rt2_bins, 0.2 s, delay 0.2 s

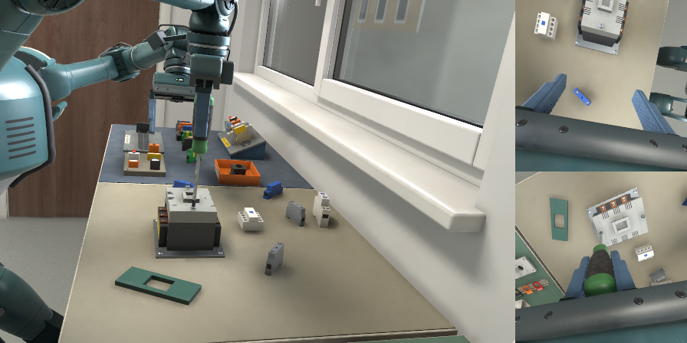R 422 -92 236, 0 0 -100, 6 100 0, 29. L 385 144 174, 3 -46 -89, -100 -8 1, 96. Base. Camera 377 -850 402, 19 94 -29, 98 -16 12

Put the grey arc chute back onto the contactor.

0 128 127 128 126 128 40 255 128 128 128 128 128 128 34 128 128 128
